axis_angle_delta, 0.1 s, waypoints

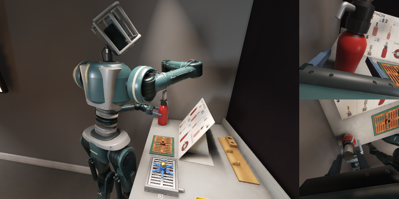R 481 -125 295, 1 -1 -100, -96 -28 0, 44. L 476 -105 104, 35 -92 -19, -93 -36 0, 108. Base. Camera -500 -574 573, 81 49 -31, 52 -85 4

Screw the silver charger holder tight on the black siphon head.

right position: -3.3 -0.9 3.6; rotation: -0.75 0.60 -0.28 0.2; gripper: 8.5
left position: -2.4 4.8 1.1; rotation: -0.27 -0.30 0.92 0.8
base: 0.0 0.0 0.0
